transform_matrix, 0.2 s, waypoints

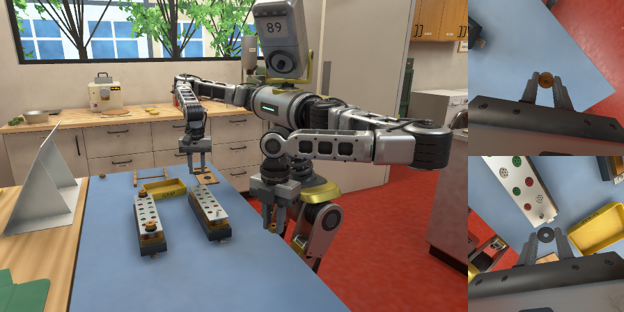R 343 -101 120, 0 0 -100, 93 -36 0, 31. L 286 340 120, 0 0 -100, -47 88 0, 25. Base. Camera 629 908 513, -37 -87 -31, -92 40 -1
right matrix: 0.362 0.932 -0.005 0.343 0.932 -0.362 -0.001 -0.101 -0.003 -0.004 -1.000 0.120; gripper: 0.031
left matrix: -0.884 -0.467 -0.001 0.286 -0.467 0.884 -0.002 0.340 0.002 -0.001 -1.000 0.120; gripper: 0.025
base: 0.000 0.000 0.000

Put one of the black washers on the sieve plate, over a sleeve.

right matrix: 0.384 0.923 -0.004 0.343 0.923 -0.384 0.007 -0.089 0.005 -0.006 -1.000 0.116; gripper: 0.023
left gripper: 0.000
